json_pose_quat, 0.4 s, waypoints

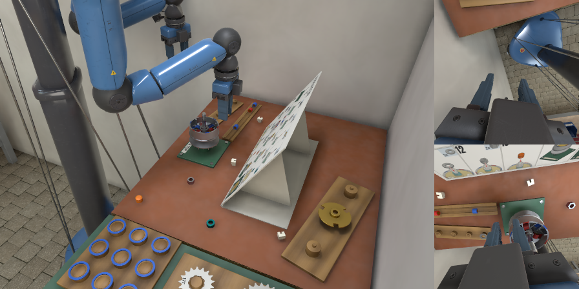R 361 -128 130, 1 2 -100, -52 -85 -2, 24. L 250 180 175, 2 0 -100, -86 -50 -1, 49. Base. Camera 170 -992 704, 15 77 -62, 98 -18 1
{"right": {"position": [0.361, -0.128, 0.130], "rotation": [0.009, -0.962, 0.272, -0.001], "gripper": 0.024}, "left": {"position": [0.250, 0.180, 0.175], "rotation": [0.003, -0.867, 0.499, -0.007], "gripper": 0.049}, "base": [0.000, 0.000, 0.000]}

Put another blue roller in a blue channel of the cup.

{"right": {"position": [0.413, -0.061, 0.061], "rotation": [0.002, -0.947, 0.322, 0.002]}, "left": {"position": [0.251, 0.180, 0.175], "gripper": 0.050}}
